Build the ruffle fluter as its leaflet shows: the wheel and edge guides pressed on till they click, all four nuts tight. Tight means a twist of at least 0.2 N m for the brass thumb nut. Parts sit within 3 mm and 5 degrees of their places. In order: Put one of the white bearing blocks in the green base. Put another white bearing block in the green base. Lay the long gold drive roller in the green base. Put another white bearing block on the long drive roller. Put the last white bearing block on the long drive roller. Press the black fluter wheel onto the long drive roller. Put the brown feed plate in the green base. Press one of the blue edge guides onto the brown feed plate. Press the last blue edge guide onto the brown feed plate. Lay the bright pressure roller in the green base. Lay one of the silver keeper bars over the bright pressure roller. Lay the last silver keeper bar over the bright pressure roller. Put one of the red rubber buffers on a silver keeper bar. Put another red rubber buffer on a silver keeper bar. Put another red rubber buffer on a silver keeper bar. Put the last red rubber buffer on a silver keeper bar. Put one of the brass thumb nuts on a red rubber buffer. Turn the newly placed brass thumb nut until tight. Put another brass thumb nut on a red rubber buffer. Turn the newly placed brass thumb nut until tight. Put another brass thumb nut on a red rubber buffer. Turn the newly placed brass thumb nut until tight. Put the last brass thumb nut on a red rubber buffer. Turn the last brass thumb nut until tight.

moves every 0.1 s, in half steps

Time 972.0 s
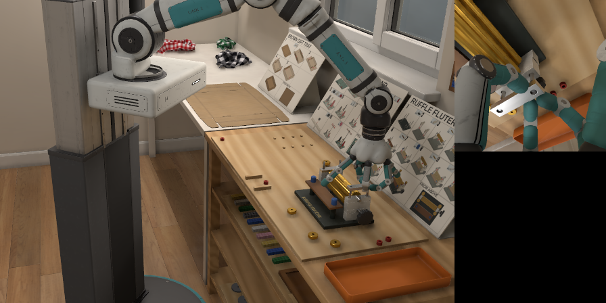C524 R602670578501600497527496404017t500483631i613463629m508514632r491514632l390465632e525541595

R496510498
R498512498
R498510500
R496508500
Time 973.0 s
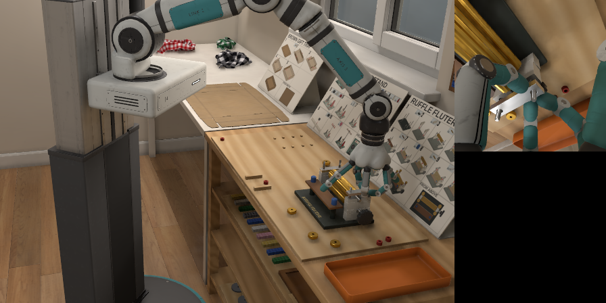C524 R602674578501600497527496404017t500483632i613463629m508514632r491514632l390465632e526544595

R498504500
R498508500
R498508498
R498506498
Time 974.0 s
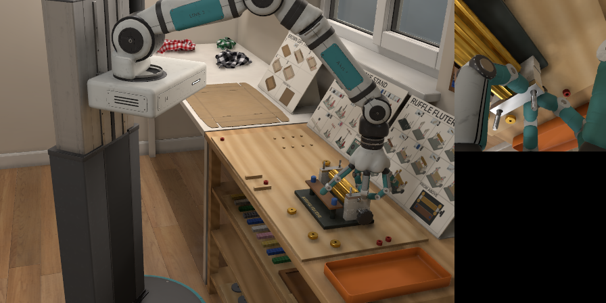C524 R602677578501600497527496404017t500483632i613463629m508514632r491514632l390465632e527546595

R498498498500502500500t500499500m500499500r500499500l501500500
Rm500501500r500501500l500501500
R498496498500500500500t500499500m501501500r499501500l499500499
R496484498t500499500
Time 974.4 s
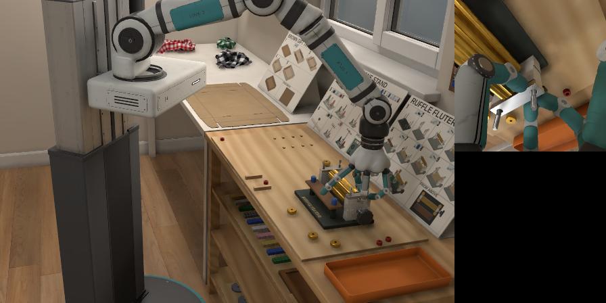C524 R602677578501600497526496403019t500482632i613463629m509515632r490515632l390465632e527546595

R496468500t500499500m501501500r499501500
R496444500t500495500m503504500r497504500
R494430505t500492500m506507500r495507500l499499499
R484442520t500493500m506507500r495507500l498499498
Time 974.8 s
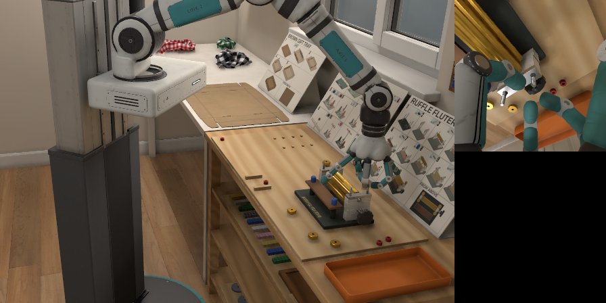C524 R602666579501600496526496404028t500477632i613463629m512518632r488518632l390465631e523538596

R470466539r496504501l498499498
R454484565t500498501r498502501
R440492584
R429496597
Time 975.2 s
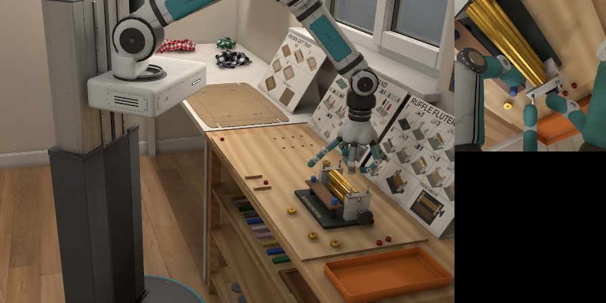C524 R593662592501600496526496404039t500472633i613463629m516523632r484522633l388464630e519528603

R426498602502500502500
R426498604
R426498604
R426498604502500500500
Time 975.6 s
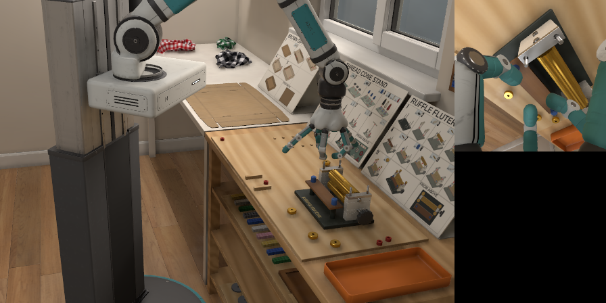C524 R577662615501600497526497403039t500472633i613463629m516523632r484522633l388464630e512519614

R426498604
R424498604
R424498604
R426498604502500502500
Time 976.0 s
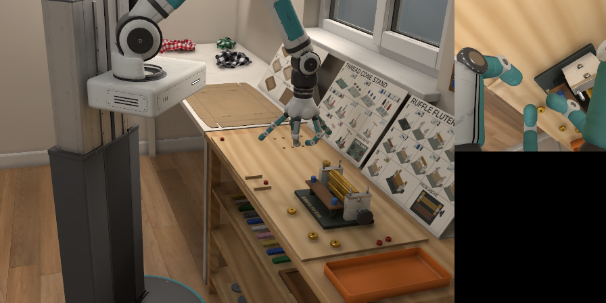C524 R561662638501600497526497403039t500472633i613463629m516523632r484522633l388464630e505514626

R426498604
R426498604
R426498604504502500500
R426498606
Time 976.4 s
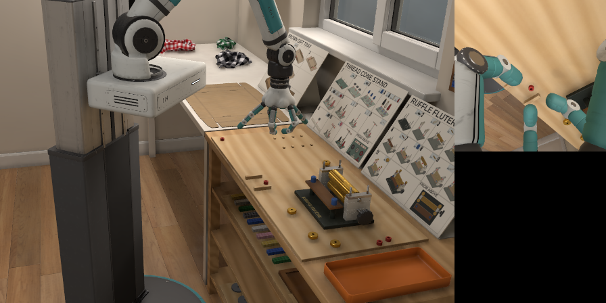C524 R545662661501600498525498403039t500472633i613463629m516523632r484522633l388464630e498511638

R426500604502500502500
R426500604
R426506604
R426522606
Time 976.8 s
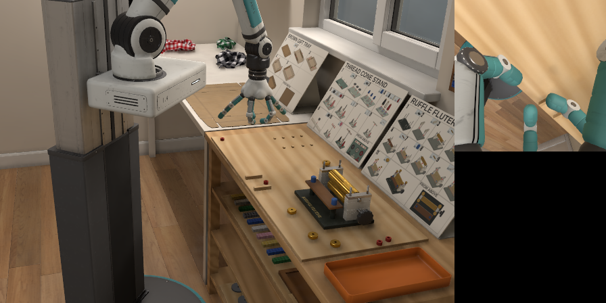C524 R529662684501600498525498403039t500472633i613463629m516523632r484522633l388464630e490512651

R426540606
R428560604504500502500
R430572601
R435576593
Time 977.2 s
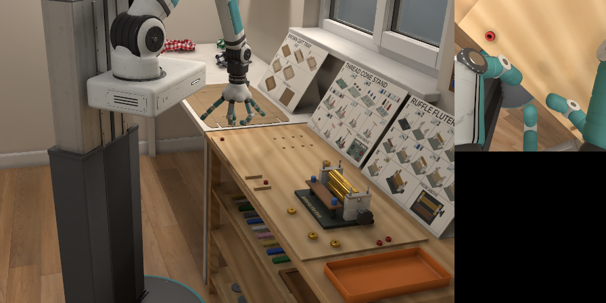C524 R513675707500600499525499403039t500472633i613463629m516523632r484522633l388464630e485522668

R444570580
R461552554
R477532532
R491514515
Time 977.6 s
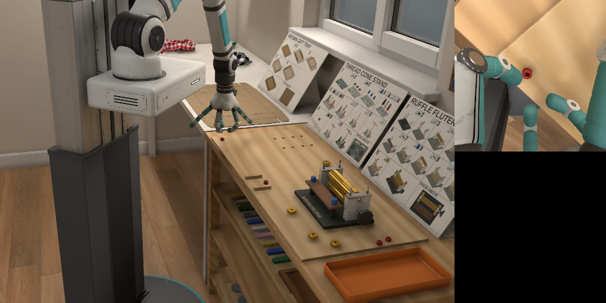C524 R504686720500600499525499403039t500472633i613463629m516523632r484522633l388464630e481533679

hold
hold
R500498498
hold
hold
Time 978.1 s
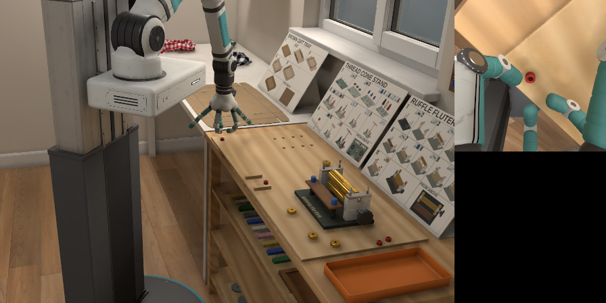C524 R503687721500600500525500403039t500472633i613463629m516523632r484522633l388464630e481534679

R502498498
hold
hold
hold
R500508498t500505500m499497501r502497500
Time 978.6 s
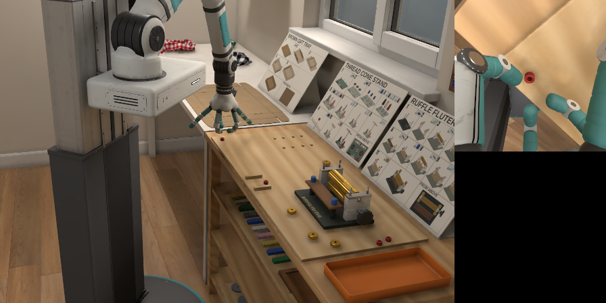C524 R504687721500600500525500403039t500472633i613463629m516523632r484522633l388464630e482534679

R500520498t500506500m498496501r503496500
R498532498t500506500r503496500
R498540496t500505500m497495500r503496500
R498534496502500500500t500504500m497495500r503496500
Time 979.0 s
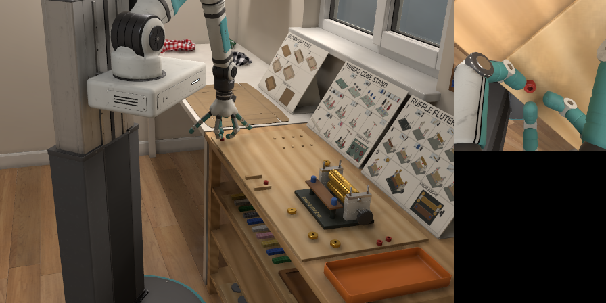C524 R503694721500600499525500403028t500479633i613463629m514519633r487518633l388464630e483539682

R500524498t500505500m497495500r503496500
R500510498t500505500m496495500r503496500
Rt500505500m496496500r503496500
R498502498t500505500m497496500r503496500
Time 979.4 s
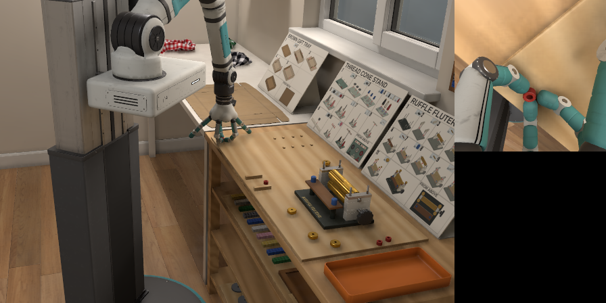C524 R504697721500600500525500403015t500486633i613463629m509512633r491513633l388464630e483541682

Rt500505500m497496500r503496500
Rt500501500m499500500r500499500
Rt500503497i499500501m498498497r501497497l501500501
Rt500506494i496501504m496495495r503495495l505501504
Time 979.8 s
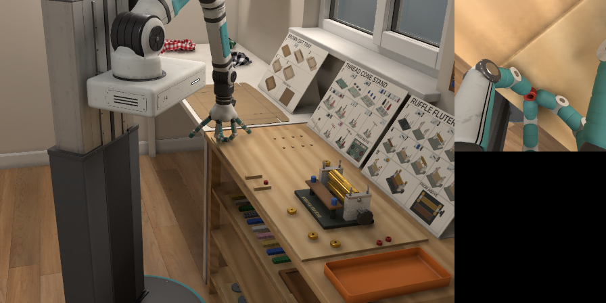C524 R503697721500600500525500403011t500488633i613463629m508511632r492512632l388464630e483541683

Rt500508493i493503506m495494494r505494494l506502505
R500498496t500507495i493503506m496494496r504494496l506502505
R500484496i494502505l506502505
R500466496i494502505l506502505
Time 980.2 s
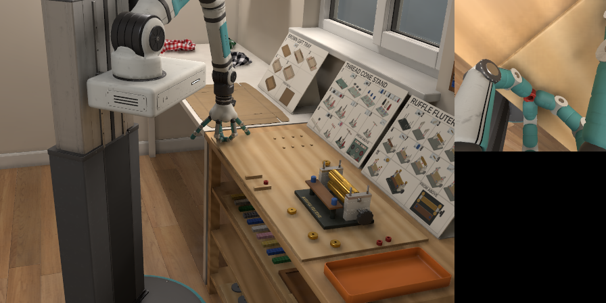C524 R503696720500600500525500403008t500489631i606465635m507510631r492510631l395466635e483540682

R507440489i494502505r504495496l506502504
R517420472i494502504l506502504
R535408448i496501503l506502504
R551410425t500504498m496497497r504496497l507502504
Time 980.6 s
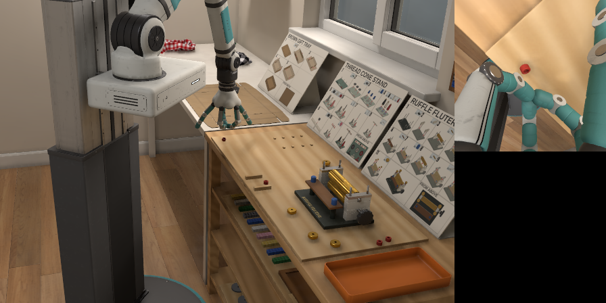C524 R508680715500600501525501403001t500494628i599468640m507506630r493507630l402468641e483527673

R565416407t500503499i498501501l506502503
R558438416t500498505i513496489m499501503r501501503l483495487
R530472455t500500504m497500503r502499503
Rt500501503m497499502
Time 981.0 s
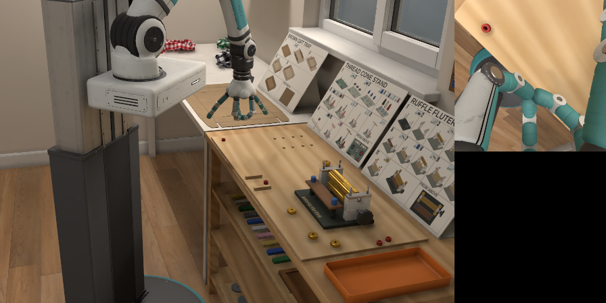C524 R518667699500600501525501403002t500493632i608465634m507507633r493508633l393465634e486516660

R498500502t500503501m496496502r504496501l494498495
R496500502500500500500t500496500m500502499r501501499
R491508509t500492499m502505498r498505498
R480524522t500489500m505509500r496508498
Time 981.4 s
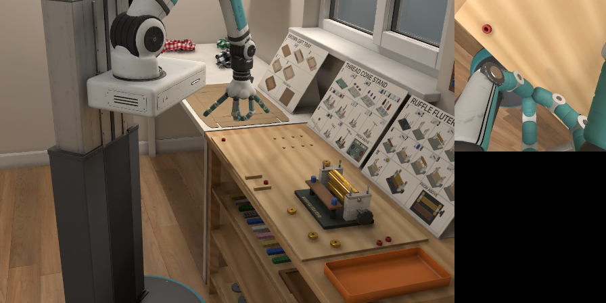C524 R518668700499600501525501403004t500490632i612464629m507508633r493508633l387463629e486516661

R466544547t500489500m505510499r495509499
R454560563t500489500m506510499r494509500
R450566569500500498500t500489500m506509499r493509500
R454560563
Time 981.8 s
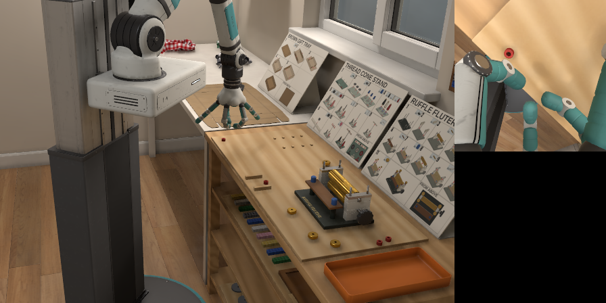C524 R509680713500600500525500403031t500476633i612464629m514519632r486519632l387464629e484527673

R466542544500500500500
R482524522
R493510507
hold
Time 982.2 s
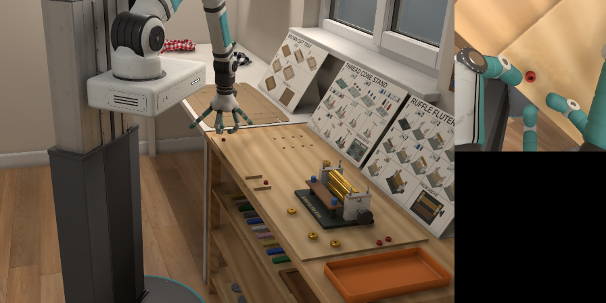C524 R504687720500600499525499403040t500472633i612464629m516522633r483522632l387464629e482533679

hold
R500506498t500502500m500499500r501500500
R500516498t500505500m498496500r503497500
R502530498t500506500m497496500r503496500
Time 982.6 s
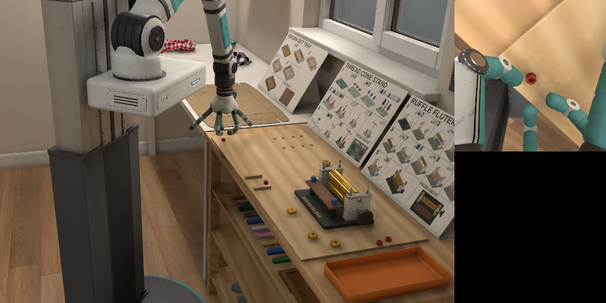C524 R504689720500600500525500403037t500474633i612464629m516521633r484522632l387464629e482535679

R502540498t500505500m497496500r503496500
R500536500t500504500m497496500r503496500
R500522498t500504500m497496500r503496500
R500510498t500505500m497496500r503496500
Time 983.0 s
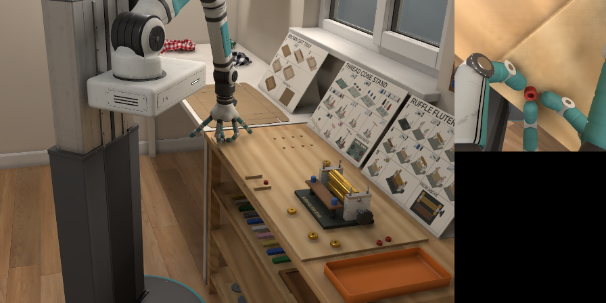C524 R504696720500600500525500403025t500480633i612464629m512516633r488517633l387464629e484541682

Rt500505500m497496500r503496500
Rt500504500m497496500r503496500
Rt500505500m497496500r503496500
Rt500505500m497496500r503496500
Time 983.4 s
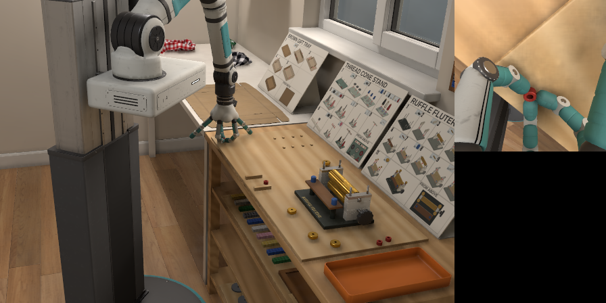C524 R504697720500600500525500403013t500486632i612464629m509512632r491512632l387464629e484541682

Rt500500499m500499500r500499500
Rt500502497i498500501m498498497r502498497l501500501
Rt500506495i494502505m497495495r503495495l504501504
Rt500508494i494502505m496494495r504494495l506502505
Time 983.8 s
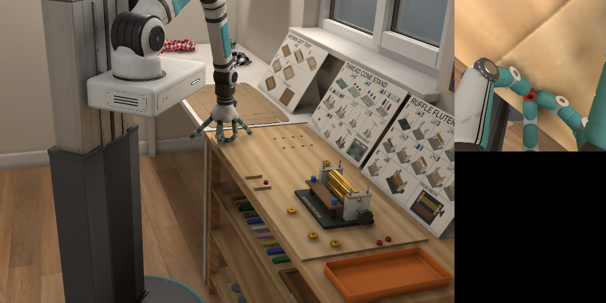C524 R504697720500600500525500403010t500487631i610464631m508511631r492511631l388464630e484541682

Rt500507495i494502505m496495496l507502506
Ri494502505m496495496l506502505
Ri494502505r505495496l506502505
Ri494502505l506502505
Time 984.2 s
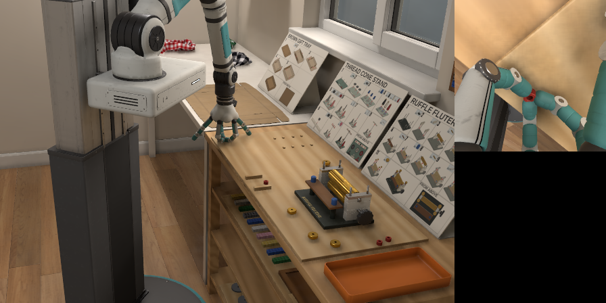C524 R505697720500600500525500403008t500489631i607465634m507510631r492510631l396466637e484541682

R498498498i494502505l505502504
R498486498
R500470496
R507444487i494502504
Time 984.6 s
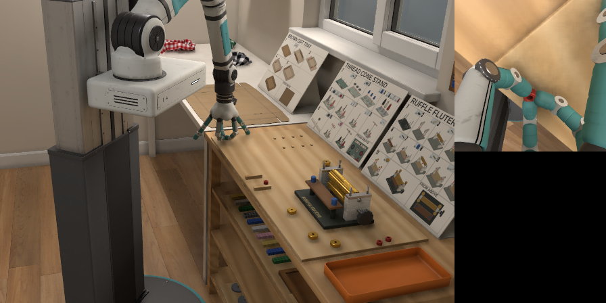C524 R504694720500600500525500403008t500489631i602467638m507510631r492510631l400468640e483538681

R518422474t500506496i494502504
R534410453
R549410429i495502503
R563416409
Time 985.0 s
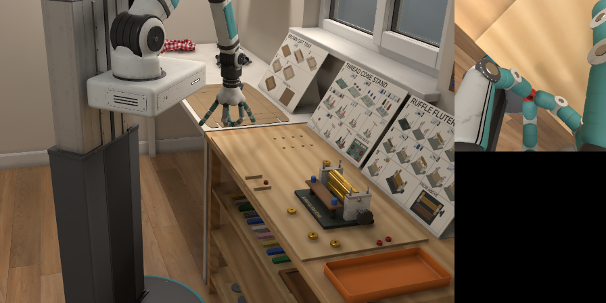C524 R511676710500600500525500403008t500489631i596469642m507510631r492510631l401468640e484523669

R572426398500498500500
R576452392i498501501
R576476392
R576492392i498500501
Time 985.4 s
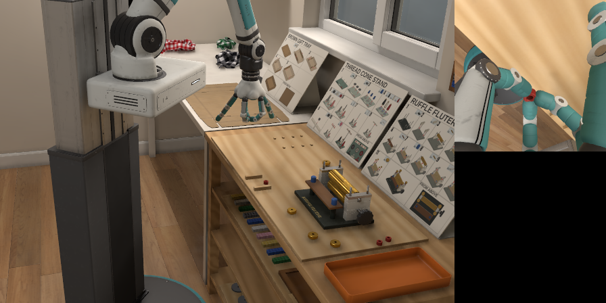C524 R527664687500600501526501403008t500489631i593470643m507510631r492510631l401468640e490513652

R576498392i497500501
R574502392
R576500392
R576500392i498501501
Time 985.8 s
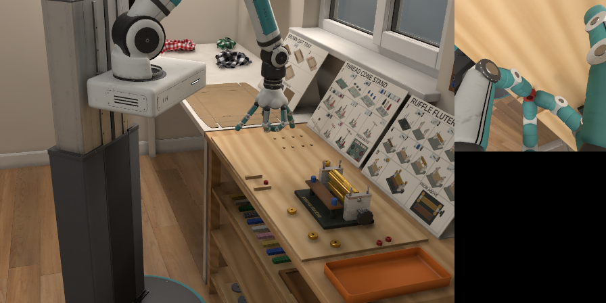C524 R544664664500600501526501403008t500489631i590470645m507510631r492510631l401468640e499513639

R574500392
R574502392
R576500392
R576500392
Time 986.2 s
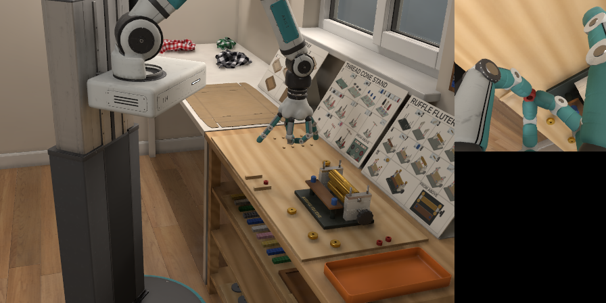C524 R561665641500600501526501403008t500489631i589471645m507510631r492510631l401468640e507516626

R574500392498498498500
R574500392
R574498392
R572498392
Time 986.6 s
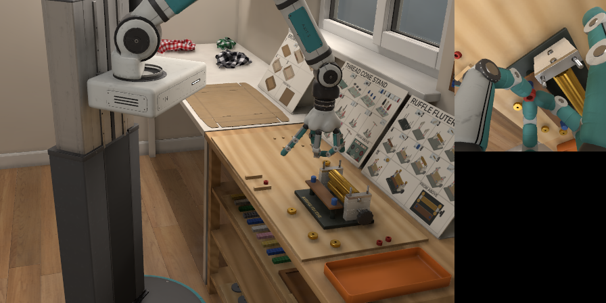C524 R577665617500600501527501404008t500489631i589471645m507510631r492510631l401468640e514522614

R572498392
R574500394
R572500394m497495497r506496495
R565500403
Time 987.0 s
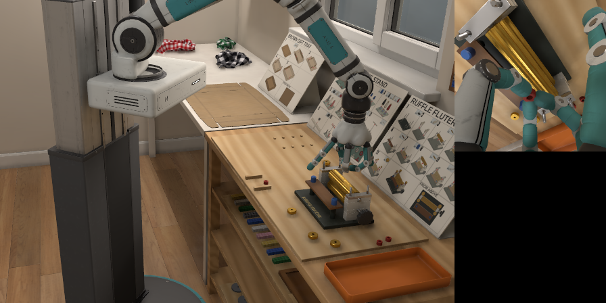C524 R594665594500600501527501404008t500489631i589471645m507510631r492510631l401468640e521532602

R556502416
R540510440
R525516463
R510512483
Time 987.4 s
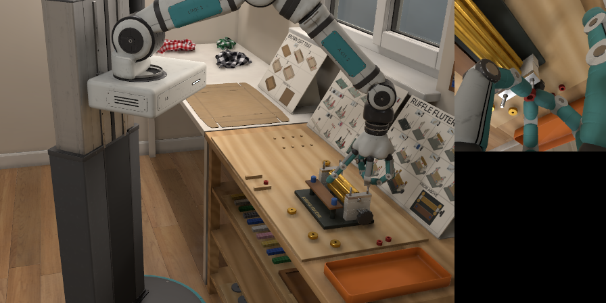C524 R604668580500600501527501404008t500489631i589471645m507510631r493511631l401468640e525541595

hold
hold
hold
hold
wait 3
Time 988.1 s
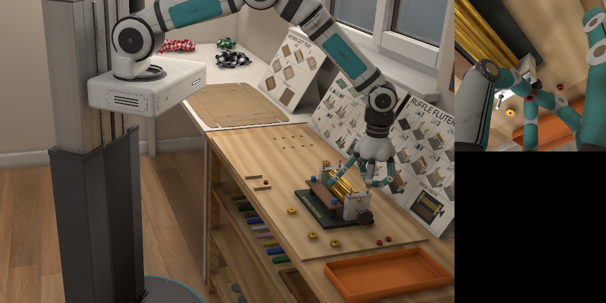C524 R604668579500600500527500404008t500489631i589471645m507510631r493511631l401468640e525542595

hold
R496498500
Rm496495496r504495496
R496496500
R494496499
R494500499
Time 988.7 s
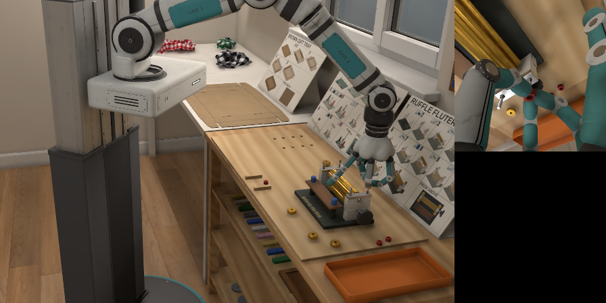C524 R603668580500600500527500404008t500489631i589471645m507510631r493510631l401468640e525541595

R496504498
R498508498
R500510500
R498510500
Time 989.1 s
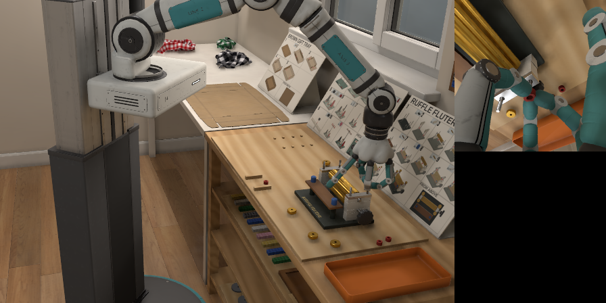C524 R604670580500600500527500404008t500489631i589471645m507510631r493510631l401468640e525543595

R496508500
R496508498
R498508498
R498510498
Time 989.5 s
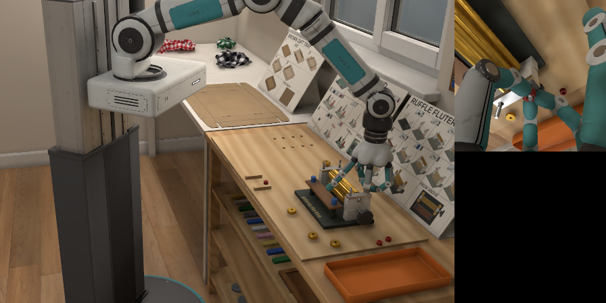C524 R603672580500600500527500404009t500488631i589471645m507510632r492511632l401468640e526544595

R498510498
R498508500
R498506500
R498504500
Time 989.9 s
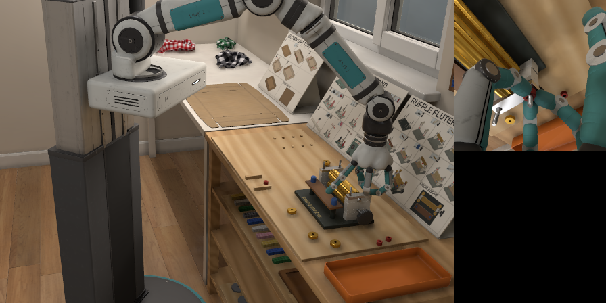C524 R603675580500600500527500404009t500488631i589471645m508510632r492511632l401468640e527546595

hold
hold
R498500498t500503498m498497497r503497497
Rt500501500m500499500r500499500
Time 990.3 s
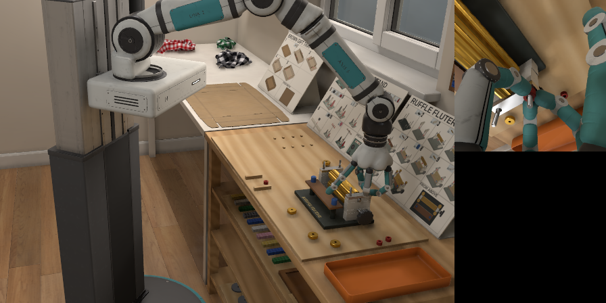C524 R603675580500600500527500404010t500488632i589471645m508510632r492511632l401468640e527546595

Rt500499500m500501500r500501500
Rm500501500r500501500
Rm500501500r500501500
R496498498t500499499m501501500r499501500
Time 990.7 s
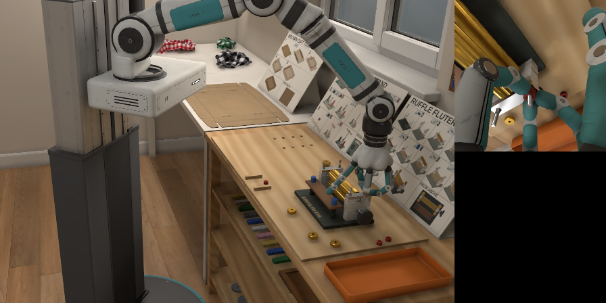C524 R603675580500600500527500404012t500486632i589471645m508511632r491512632l401468640e527546595

R496486498t500496499m503504500r497504500
R498470500t500490500i512496494m506508500r494508500l494498495
R496446502500498500500t500488501i515495491m507510501r494510501l495498496
R488434505500494500500t500490501i513496492m506508501r495508501l490496492
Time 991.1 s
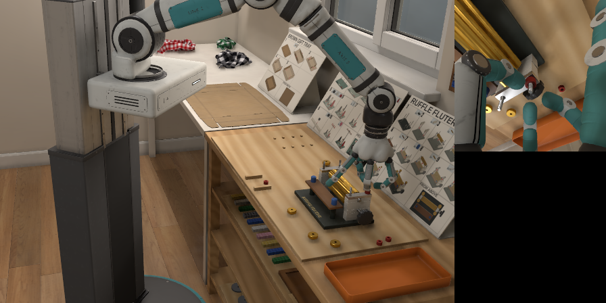C524 R603667580500600500528500404033t500475632i601467639m514519632r486520632l399467639e525542595

R473444517500486500500i506498495m503505501r497504501l490496492
R457466532500474502500i511496490l493498494
R435482551500460502500l496499496
R418492566502450500500i510497492l496499496
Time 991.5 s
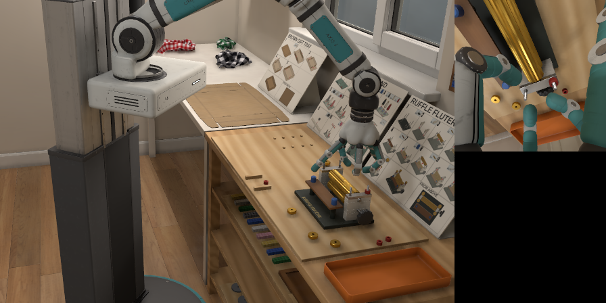C524 R592661589500600500550500413040t500472632i607465634m516523633r484522633l390464632e519530599

R407498573502444500500
R403500576500440500500i504499496
R401504578500440500500
R401512578500440502500
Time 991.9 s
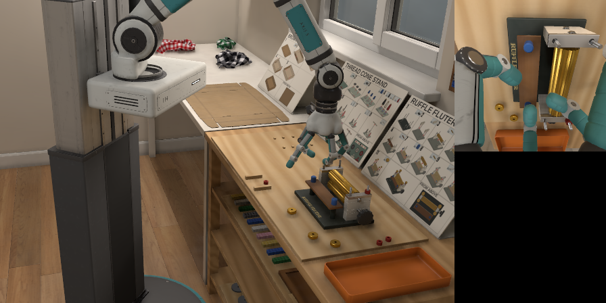C524 R571662606501600500583499444040t500472632i613463629m516523633r484522633l388464629e511518607

R403530576500440502500
R403550576500440502500
R403564576502442500500
R407570575502444500500
